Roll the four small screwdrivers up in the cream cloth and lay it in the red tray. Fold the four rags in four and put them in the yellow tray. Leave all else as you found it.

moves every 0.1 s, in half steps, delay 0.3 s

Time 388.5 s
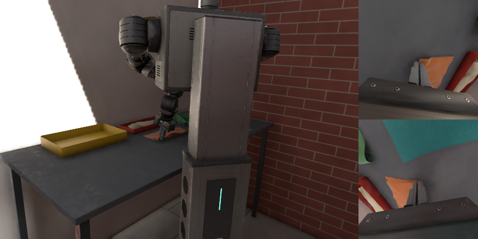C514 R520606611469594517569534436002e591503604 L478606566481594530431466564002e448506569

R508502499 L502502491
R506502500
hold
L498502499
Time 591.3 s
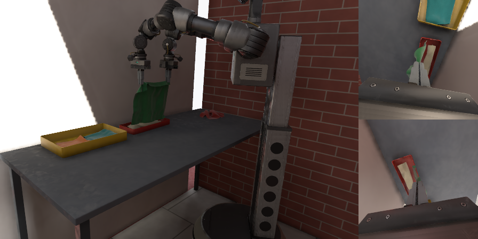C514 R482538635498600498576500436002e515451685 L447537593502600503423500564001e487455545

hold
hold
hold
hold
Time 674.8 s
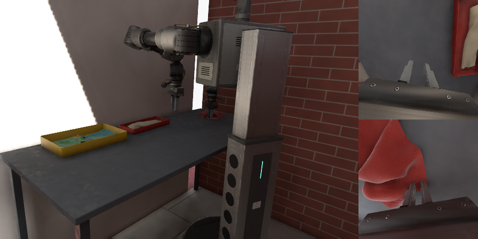C514 R560608704500600500542500409014e597503669 L494571595500600500450500586028e440478591

R480508465
R477506456
R475508452
R474506451
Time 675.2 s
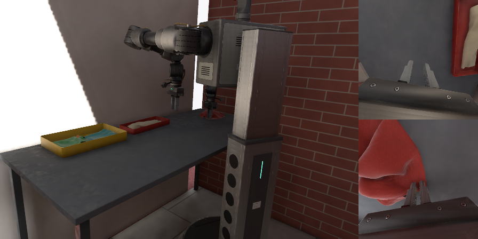C514 R558608700500600500542500409012e597503669 L494571595500600500450500586028e440478591

R474506451
R474506451
R474506451
R475508452
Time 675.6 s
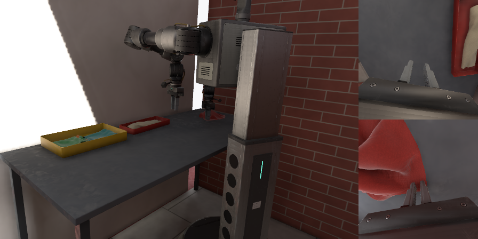C514 R553608691500600500542500409012e596502669 L494571595500600500450500586028e440478591

R474508451
R474506451
R474506451
R474508451
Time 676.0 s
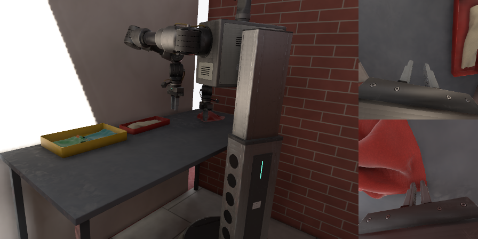C514 R547608682500600500542500409011e595502668 L494571595500600500450500586028e440478591

R474508451
R475506449
R475506449
R474508451
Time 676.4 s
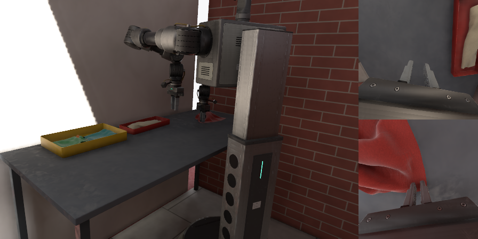C514 R541608672500600500542500409012e591504666 L494571595500600500450500586028e440478591

R474508451
R475506449
R475506449
R474508451
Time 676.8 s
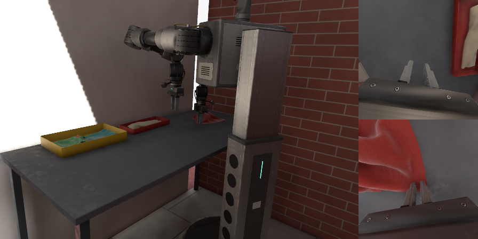C514 R537608664500600500542500409011e588505665 L494571595500600500450500586028e440478591

R474508451
R474506451
R474506451
R475506452
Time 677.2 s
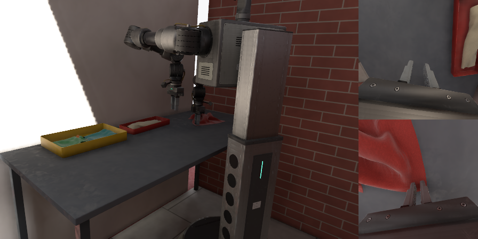C514 R532608655500600500542500409011e583506662 L494571595500600500450500586028e440478591

R477506454
R480506459
R482506466
R487506473
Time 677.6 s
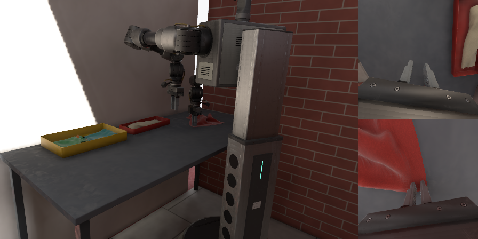C514 R526608646500600500542500409012e577508659 L494571595500600500450500586028e440478591

R492506482
hold
R498506496
hold
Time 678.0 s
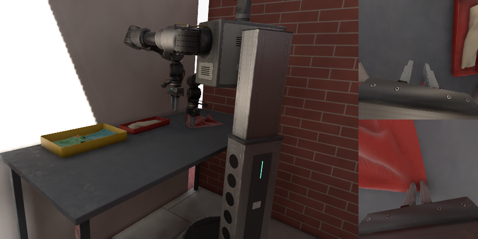C514 R523608640500600500543500409012e573509656 L494571595500600500450500586028e440478591

hold
L500502500
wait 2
R501490498 L500504503
R503472500500500500504 L502506507
R507450504 L505510515
R518440510500498500506 L512512523498502499500
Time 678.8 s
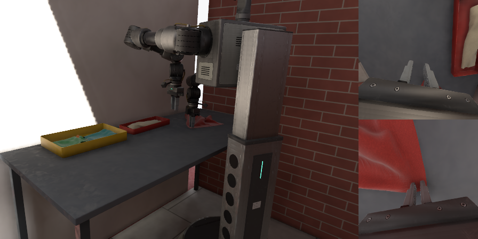C514 R523608639500600500542500409012e572509655 L494571595500600500450500586028e440478591

R534442522 L520518535498504499500
R549454532500496500500 L526522546500504500500e533512529
R561468539500494500500e560464538 L532526551502506501500e539512534
R563474544500494500504e564466536 L535528554500506500500e541514535
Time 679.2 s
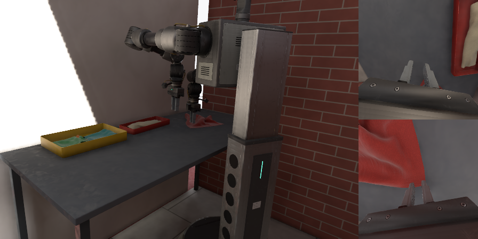C514 R524600640500600500543500410018e575504659 L495573598500600500450500587028e441479592

R564478542500494500500e565472532 L534528553500506500500
R564482542498494499500e567478529 L531528553500506500500
R564484542498494499500e570478526 L532528554
R564488542500492500503e568482522 L535532557501504498500
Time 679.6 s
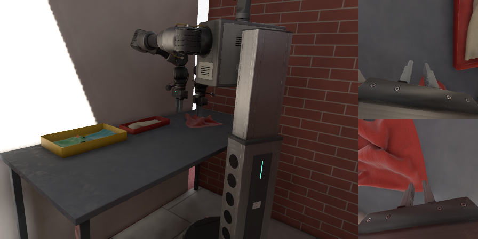C514 R535591647499600501546501411022e586496666 L501577608500600499453500588028e448482598

R566494543500490500500e568484519 L538536557501506498500
R563498544500490500500e564486515 L537538558502506501500
R558506540500490500500 L538542557502506501500
R558512537500488500503 L538544557
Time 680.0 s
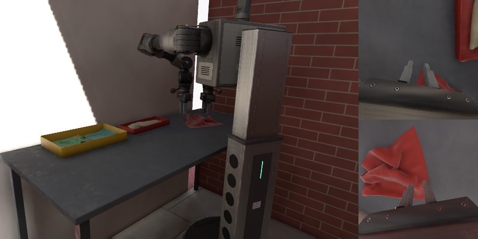C514 R548588655500600500550500413025e600492671 L508583619500600499456501590028e457486604

R557518535500488500500 L537544555501504498500
R552518534500488500500 L535542551500504500500
R539514525500492500500 L527532539502504501500
R525508517500494500500 L518522526
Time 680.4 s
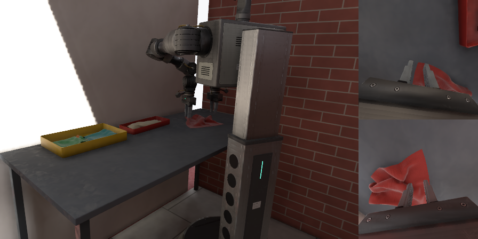C514 R561588664500600500557500417028e613491674 L516591630500600499460501592028e468492610

R510504506 L506510511
hold
hold
hold
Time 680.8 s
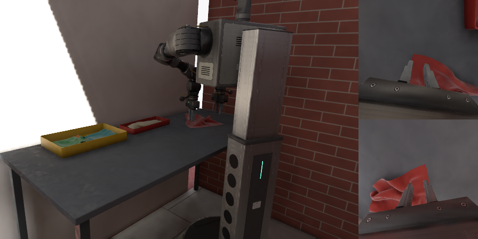C514 R569591669499600500562500421028e622491674 L522597639499600499462500593028e477497612

hold
R503510500 L502508501
R504520501500498500500 L499514502
R507534501501496498500 L497520503
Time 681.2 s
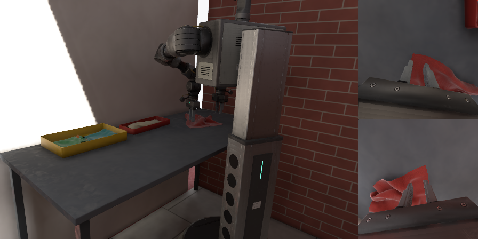C514 R569591669499600500562500422028e622492674 L522598639500600500462500593028e478498612

R509542502501494498500 L496524505
R509548502500494500500e494520498 L499528504
R509546502500494500500e495524496 L499530502501502498500
R509546502500494500500e498526496 L497530503
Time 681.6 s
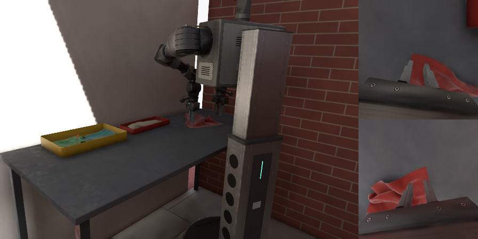C514 R570595669500600500563500423028e622495674 L522600640500600500462500593028e478500612

R508544499500494500500 L497526503
R507536501500494500500 L500522503
R504522501 L499514502
R502510501
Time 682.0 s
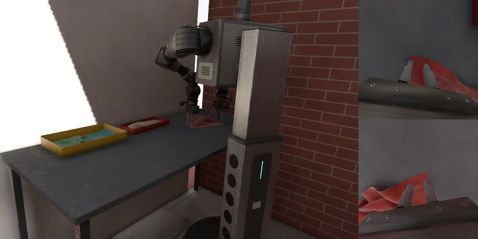C514 R572603670500600500566500425028e622499673 L521605640500600500463500593028e479503612

hold
L501502498
hold
hold
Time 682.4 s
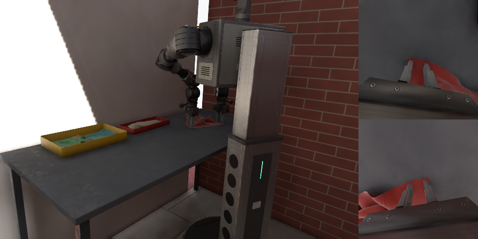C514 R573608670500600500568500427028e622502673 L521608641500600500463500593028e479505612

hold
hold
L500504500
R500506500
R500508500 L500506500
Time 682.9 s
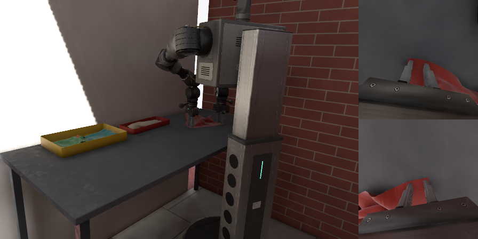C514 R573608670500600500568500427028e622502673 L521608641500600500463500593028e480505612

R500508500500500500495 L500506500500500500495
R500508500 L500508500
hold
hold
